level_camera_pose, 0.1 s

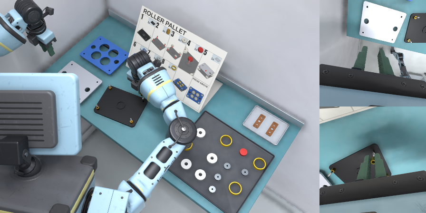R -92 1153 730, 0 100 1, 79 1 -62, 11. L -454 979 818, 0 100 1, 79 1 -61, 27. Base. Camera 1231, -2 87 50, 100 2 0
R477788432500600501579501438011 L387745454500600501579501439027 B500500500

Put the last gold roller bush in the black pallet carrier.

R477791432500600501579501438000
